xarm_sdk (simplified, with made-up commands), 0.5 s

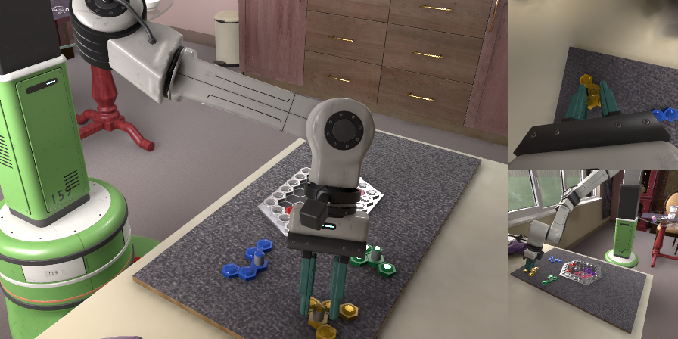R 888 -279 41, 15 -40 -91, -93 -36 0, 26. Base. Camera 1069 -722 524, -46 72 -52, 84 54 0
arm.set_servo_cartesian([888.3, -279.5, 40.6, 179.8, -25.0, -69.1])
arm.set_gripper_position(234)
base.move(0.0, 0.0, 0.0)

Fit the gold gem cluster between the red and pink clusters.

arm.set_servo_cartesian([887.7, -279.4, 39.0, 179.8, -25.0, -69.6])
arm.set_gripper_position(0)
